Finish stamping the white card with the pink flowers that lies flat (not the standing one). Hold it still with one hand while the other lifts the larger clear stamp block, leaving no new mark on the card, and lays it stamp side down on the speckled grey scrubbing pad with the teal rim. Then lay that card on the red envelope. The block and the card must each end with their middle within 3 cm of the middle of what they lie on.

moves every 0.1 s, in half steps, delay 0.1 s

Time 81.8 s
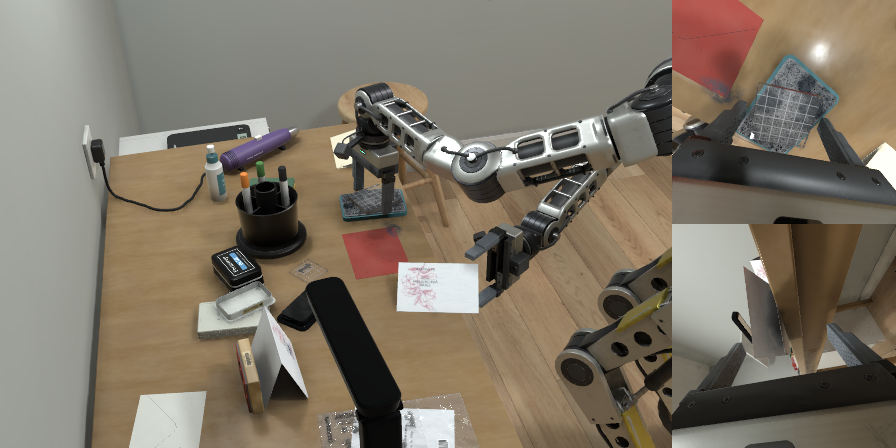C535 R542748561430500429500600500110e631725647 L502744626494600497450500587096e548696570

R522500524 L499462497
R540500544 L510444485492504497500
R552500559 L521436468486508493500
R556500571 L533452450481514489500e487474472
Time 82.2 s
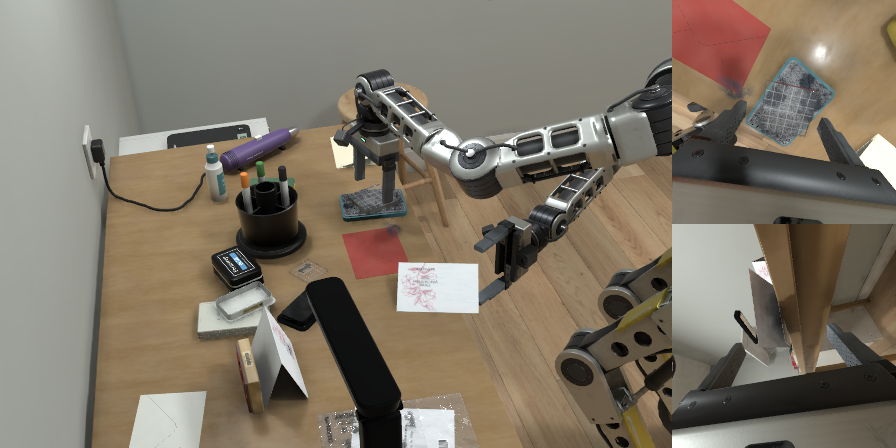C535 R549748568429500429500600500110e636729653 L503735624495600493452504587096e547693570

R551500578 L542478434474516488494e488476456
R547500577 L545494429471518486500e491480456
R542500574 L544496433471518486483e492478461
R533498558 L542496437473518487500e490464464
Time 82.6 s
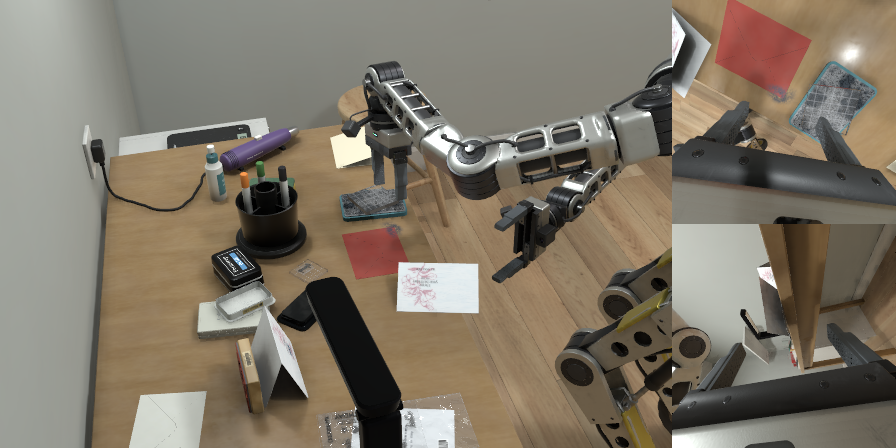C535 R560748584429500429500600500110e648733670 L512730611502597476464523590078e544688562

R524500540 L539496437471518486488e491452467
R511500519 L538498439472516484500e492448473
L539498442472516484487e493448481
L540496440474516485500e495450482
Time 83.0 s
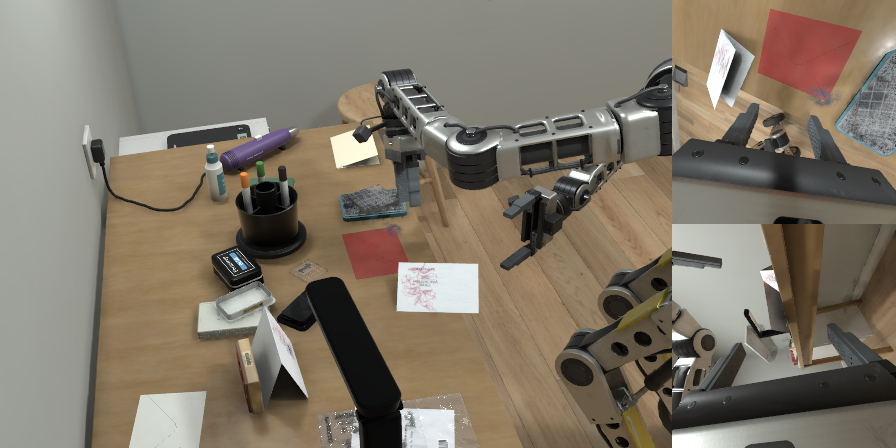C535 R564748591429500429500600500110e653732679 L520729598507590456478544587053e542679555

L539494437473518487488e498456482
R500500500e498500499 L541496436473518487500e499458483
Re498498503 L543496435473518487500e501460484
L545498429473516487500e504466476
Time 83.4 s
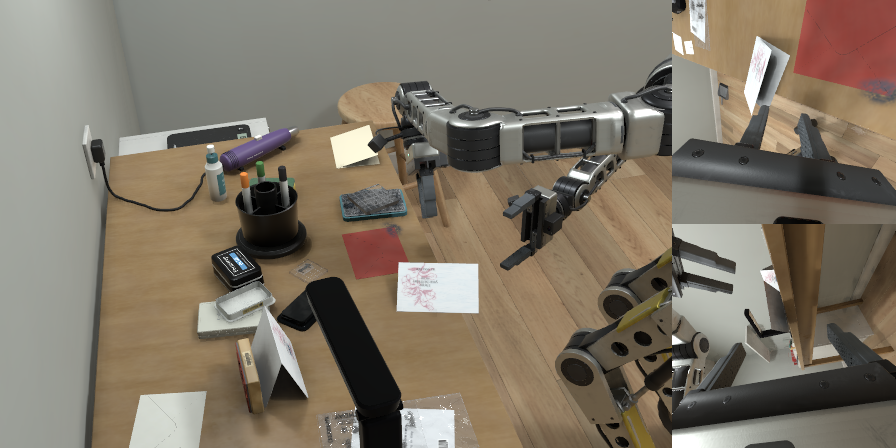C535 R564748591430500429500600500110e653732679 L529728584507578438495562578040e542669551

L543500425476514486500e505470474
L528508440482510491500e504476479
L511516459489506495500e502488489
L502512479495504497500e501492498
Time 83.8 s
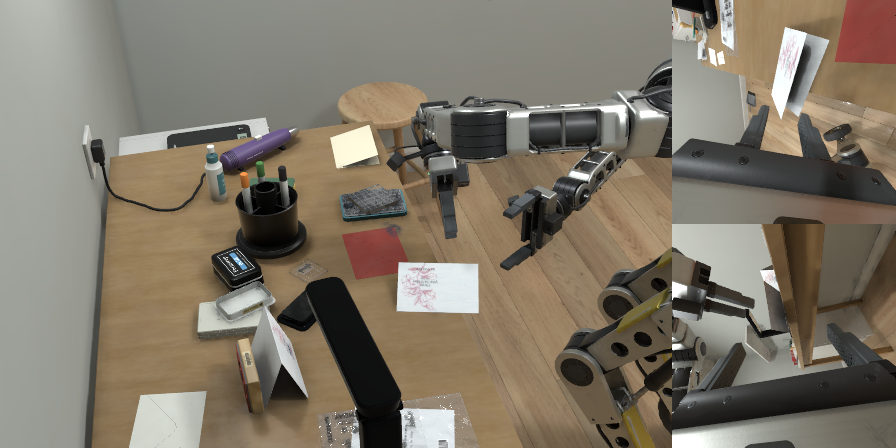C535 R564748591429500429500600500110e653732679 L536729570507567426507573568040e543663546

L500506493e500500500
L500500500500500500500
hold
L498504499
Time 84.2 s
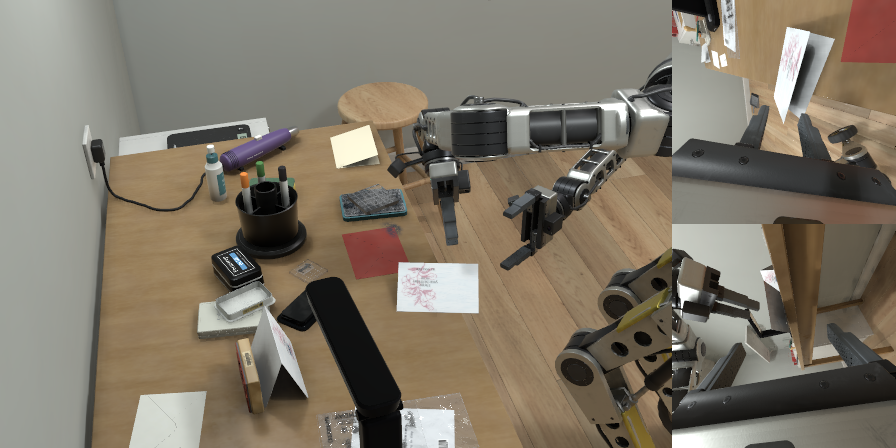C535 R564748591430500429500600500110e652731679 L536730569506566425508574567040e543663545

L497514491500498500500
L494528479500496500500
L494538462500496500500
L495540451500496500493
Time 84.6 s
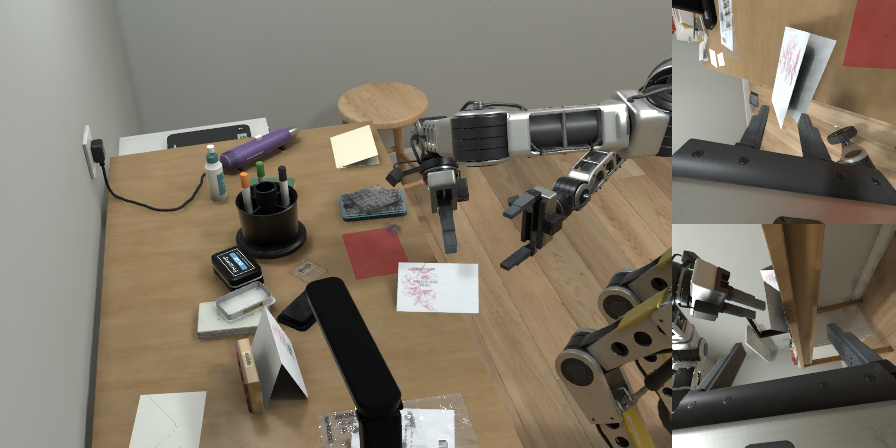C535 R564748591430500429500600500110e652731679 L535734566508566425507574567040e543664544

L497520457
L498496470500500500480
L497482479
L498480482
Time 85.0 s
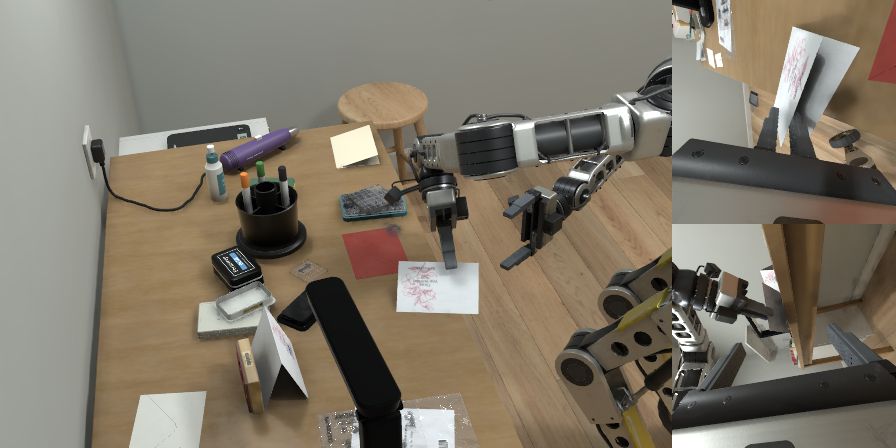C535 R564748591430500429500600500110e652731679 L534737557509566425506574567016e544666538

L499486490
hold
hold
L500500500500500500484
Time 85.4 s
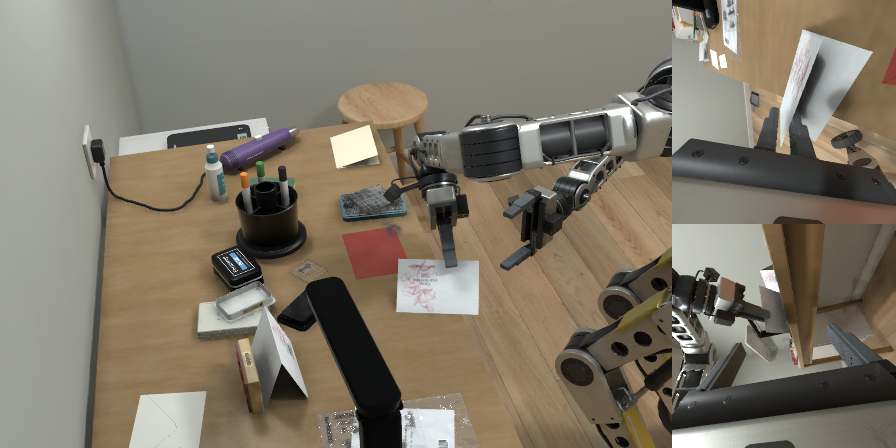C535 R564748591430500429500600500110e652731679 L534735556509566425506574567016e545665535

hold
hold
hold
L500498500
L500486500
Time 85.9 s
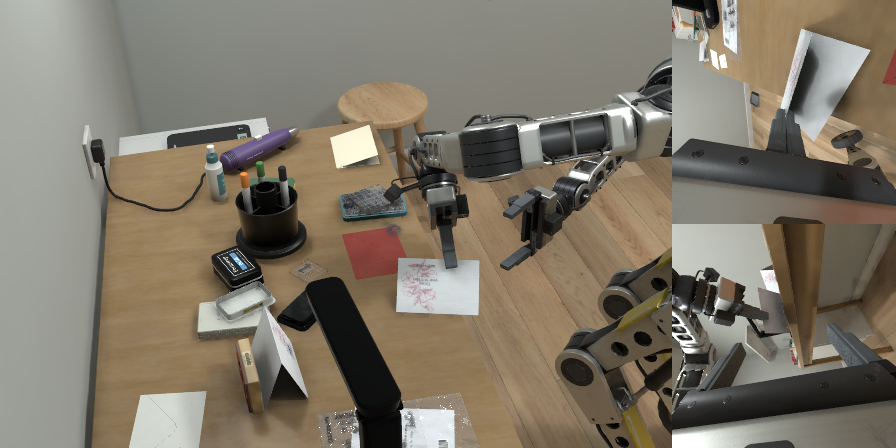C535 R564748591430500429500600500110e652731679 L534735555509566425506574567000e545665535

L500472500
L499466502e503482495
L500468500e503484495
L500478500e502490497
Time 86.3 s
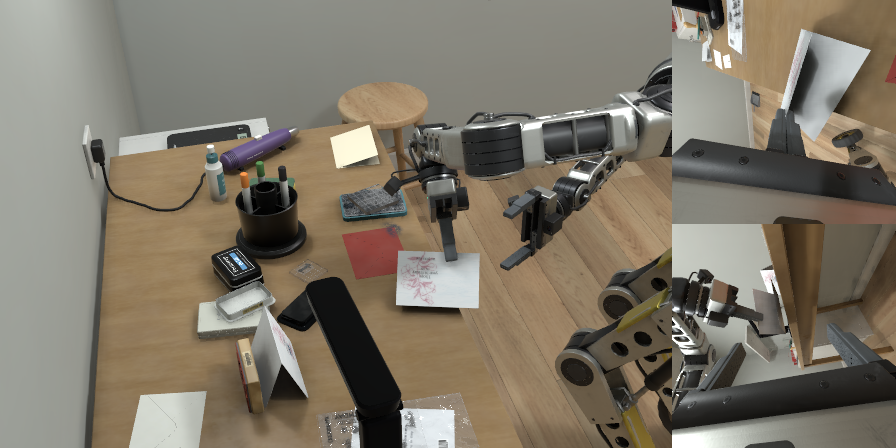C535 R564748591430500429500600500110e652732679 L534730556509566426506574567000e546663533

hold
hold
hold
L493500507500506500500
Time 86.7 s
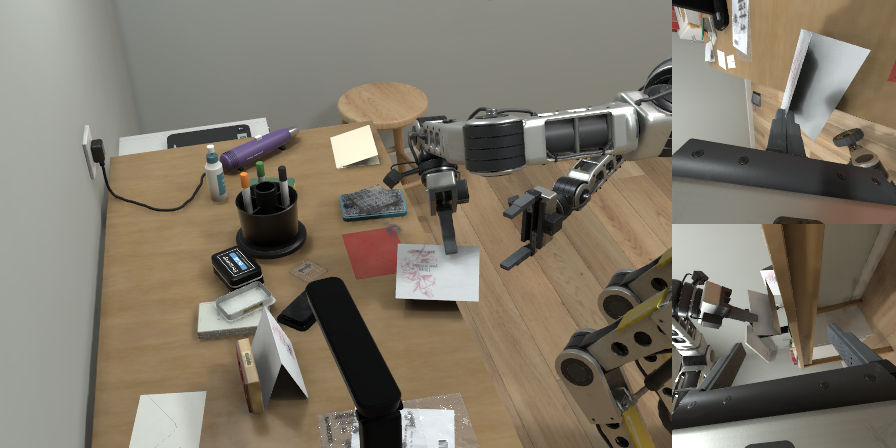C535 R564748591430500429500600500110e652731679 L534727556509566426506574567000e546661533

L484500516500512500500
L476500525500522500500
L471500529500530500500
L471500529500534500500
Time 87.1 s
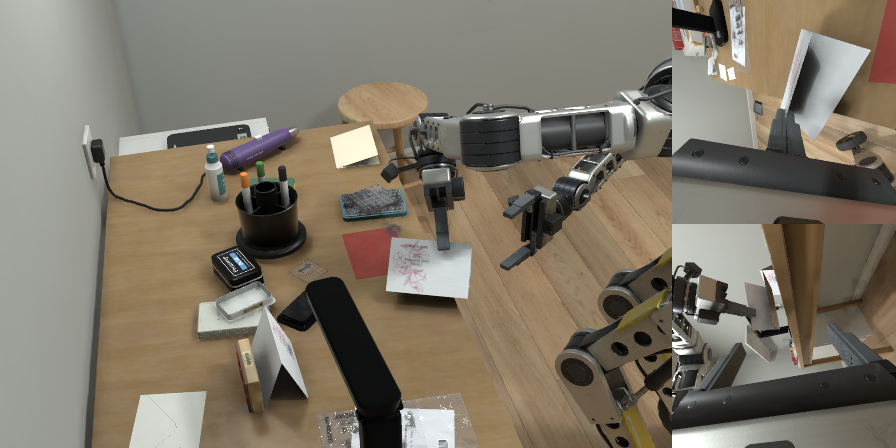C535 R564748591429500429500600500110e652731679 L530727559500566425514574565000e545661536

L473502525500536500500
L476500522500536500500
L477500523500536500500
L477500523502534501500e499488512
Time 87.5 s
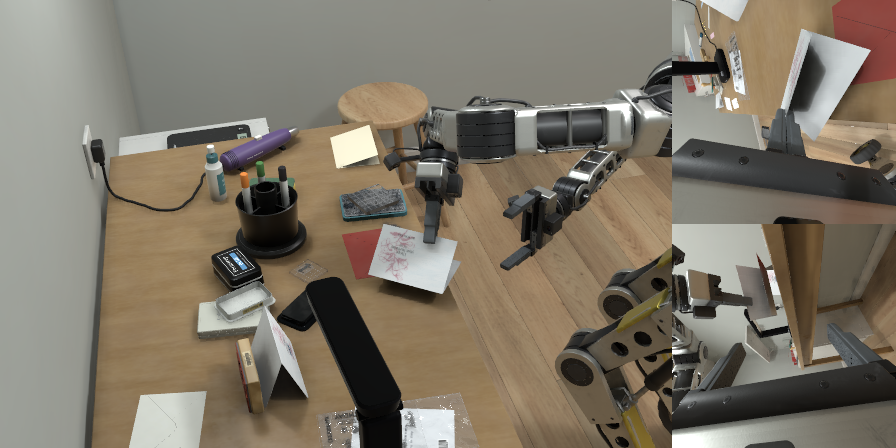C535 R564748591429500429500600500110e652732679 L525727565481566427531574559000e544660540

L477500523502534501500
L478498522500536500500
L478500522500536500500
L478500522500536500500
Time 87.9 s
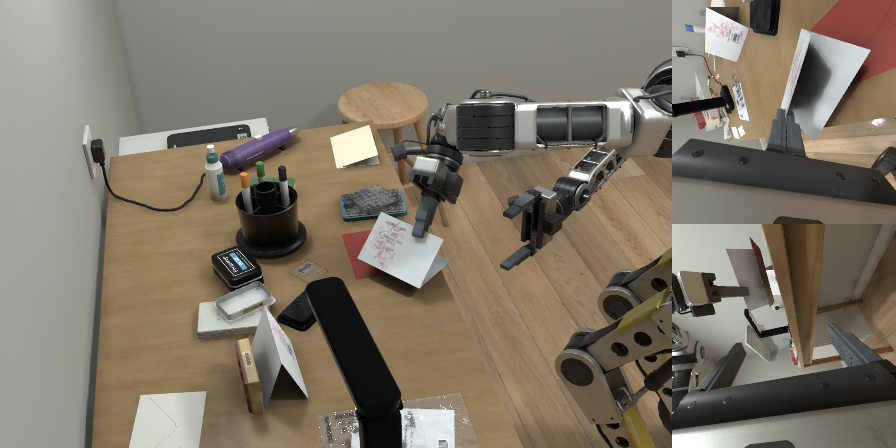C535 R564748591430500429500600500110e653732679 L520727570463566435545574550000e544658541

L478500522500536500500
L478500522500534500500
L477500523502534501500
L474502524502536501500
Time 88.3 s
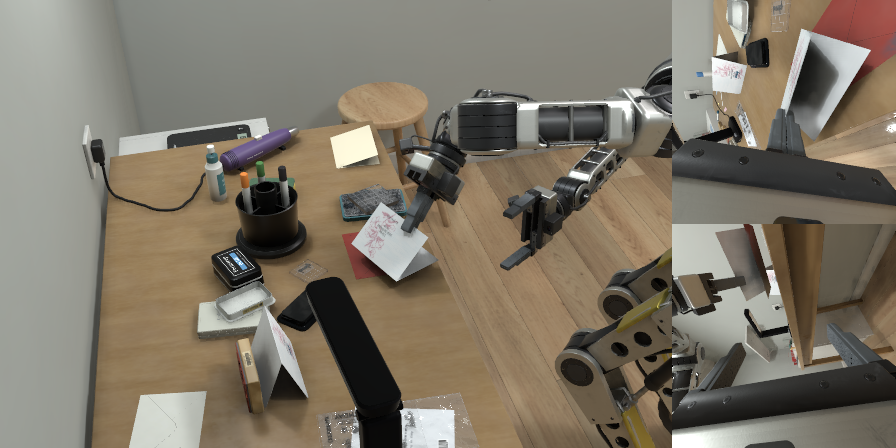C535 R564748591430500429500600500110e653732679 L516727574447566447556574537000e545657540

L474504524500536500500
L473506525500534500500e503512485
L474510528500532500500e502522487
L477522523500524500500e499530490
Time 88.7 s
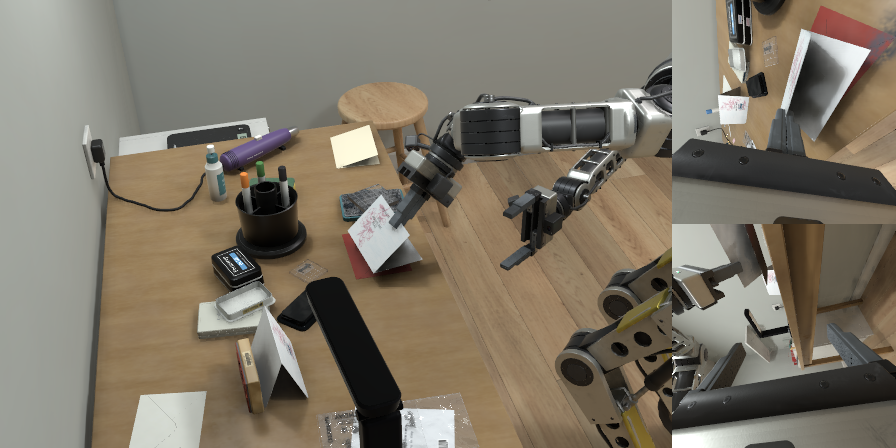C535 R564748591429500429500600500110e653732679 L510728580435566462564574521000e545658537

L482530517500516500500e498534492
L489528509502508501500e498530499
L496522502e499520502
L500512500e499510502
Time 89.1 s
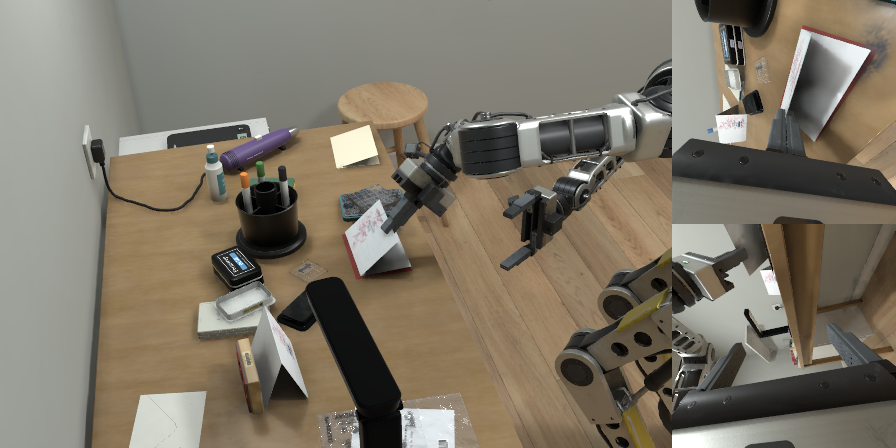C535 R564748591430500429500600500110e653732679 L507734583432566469565574515000e545664536

L501504498500500500500e500506500
hold
hold
L500500500500500500530
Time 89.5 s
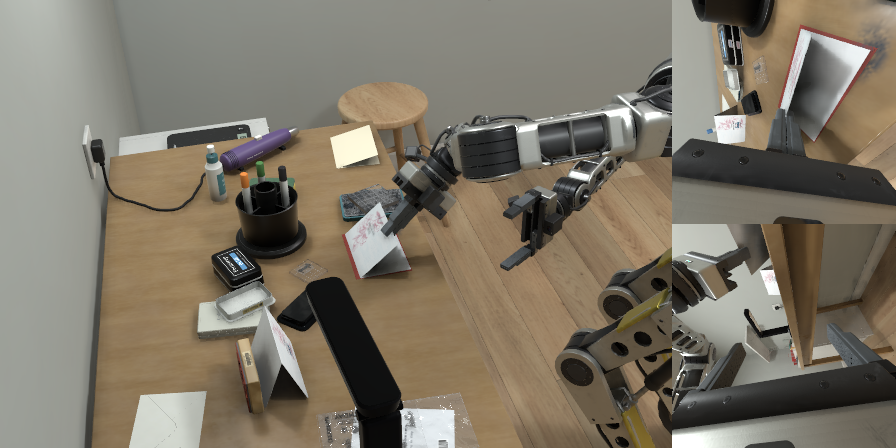C535 R564748591430500429500600500110e652732679 L507735583431566469565575515000e545666536

hold
hold
hold
L502500501501500498515
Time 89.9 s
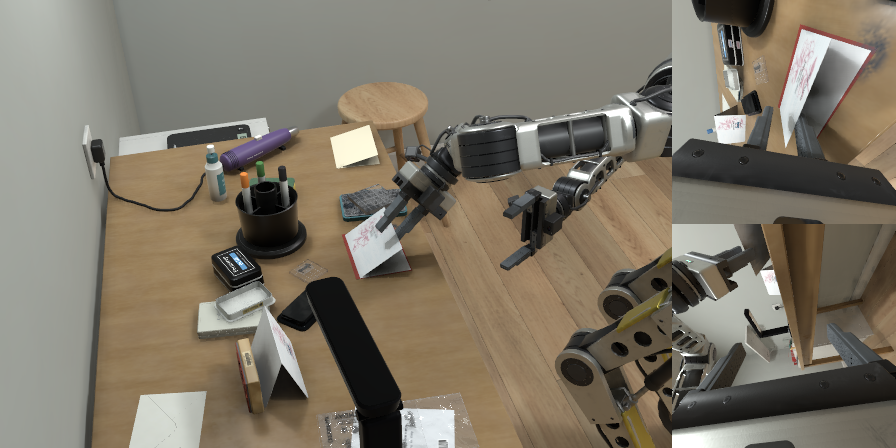C535 R564748591430500429500600500110e652732679 L507735583431566469565575514030e545666536

L508506503
L517508504500500500500
L532498507
L544480510
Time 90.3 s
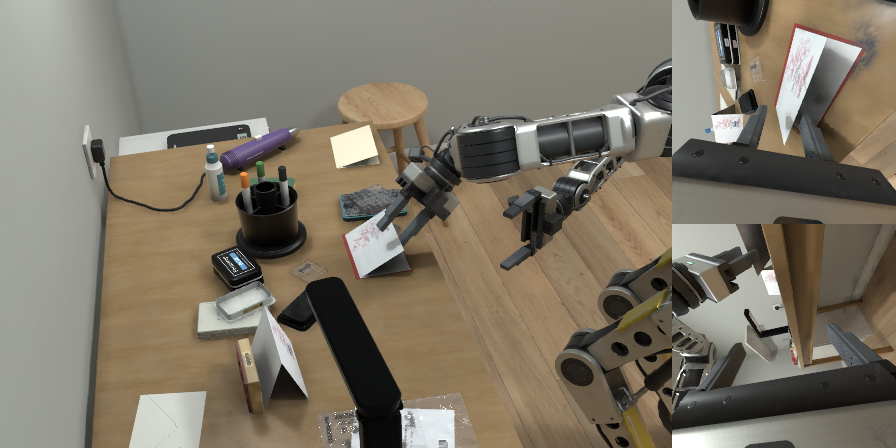C535 R564748591430500429500600500110e653732679 L509736583432566469565574515045e545666536

L556456513
L558442514
L542444509
L524456504
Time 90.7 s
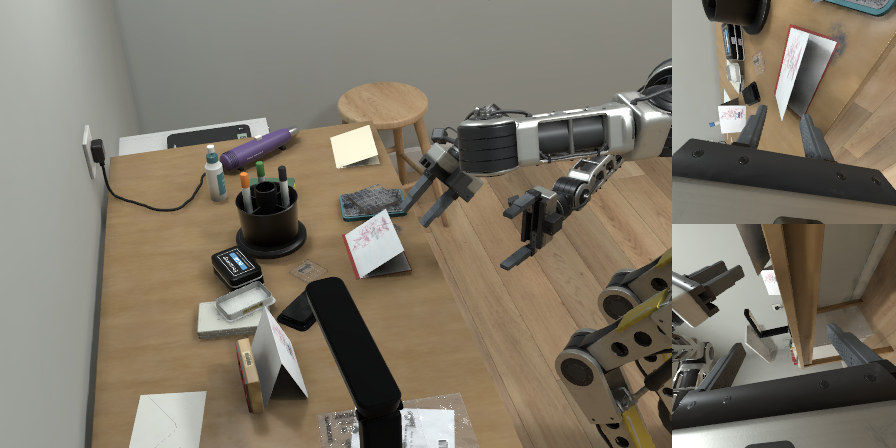C535 R564748591430500429500600500110e652732679 L521726586431566469565574515045e545664537

L509476501
hold
hold
hold
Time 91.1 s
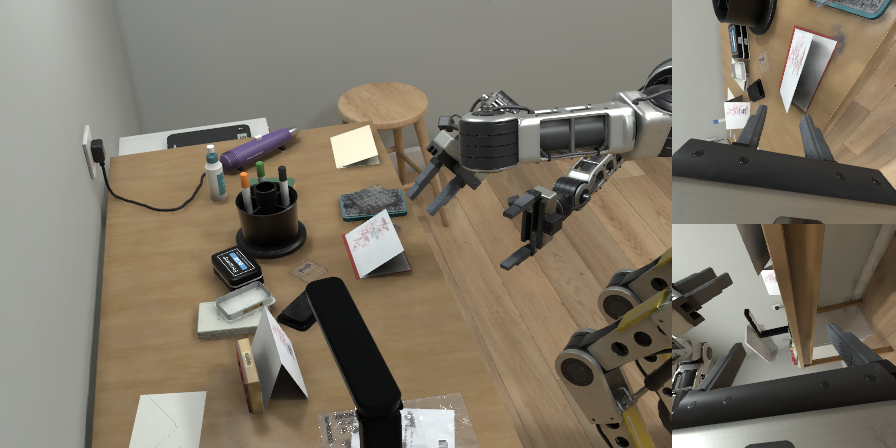C535 R564748591430500429500600500110e652732679 L523722586432566469565574515045e545662537

hold
hold
hold
hold
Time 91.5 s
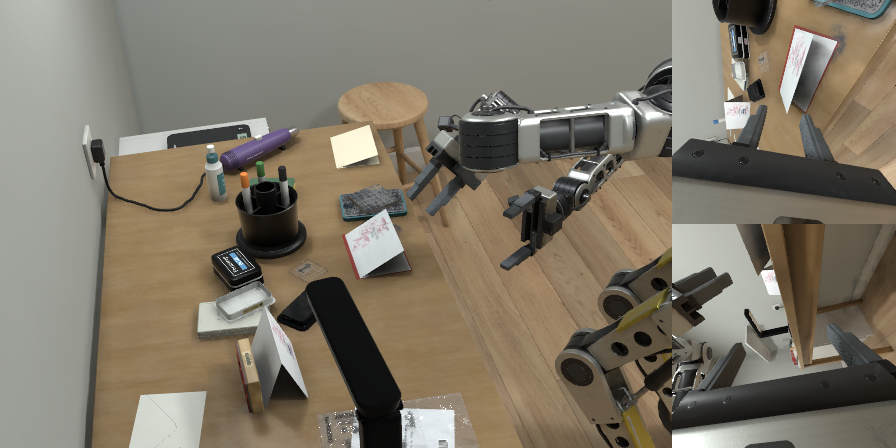C535 R564748591430500429500600500110e652732679 L522722586432566469565574515045e545662537

hold
hold
hold
hold
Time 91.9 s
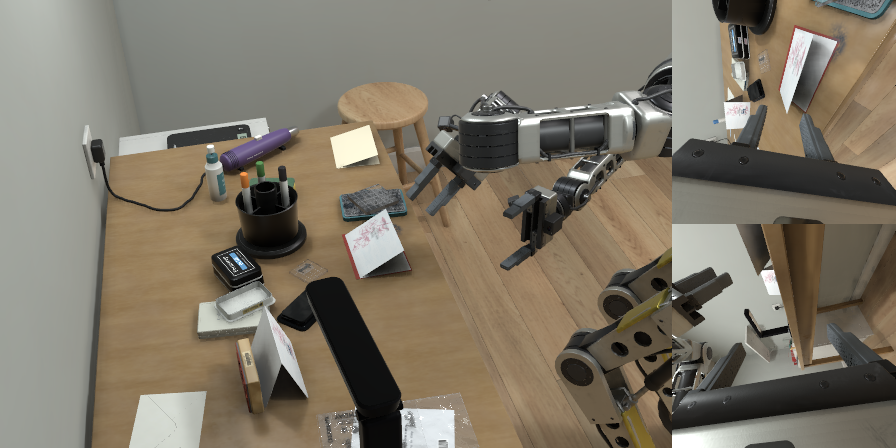C535 R564748591430500429500600500110e653732679 L522722586432566469565574515045e545662537

done
